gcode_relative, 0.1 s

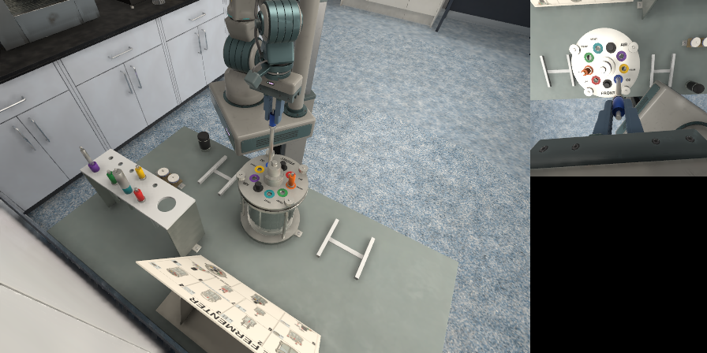R 104 350 406, 0 0 -100, 62 -79 0, 17. Base. Camera 343 852 840, -26 -58 -77, -93 38 3

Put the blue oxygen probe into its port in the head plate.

G91 G1 X0.1 Y0.1 Z-1.9 A0.0 B0.0 C0.0 S0.0
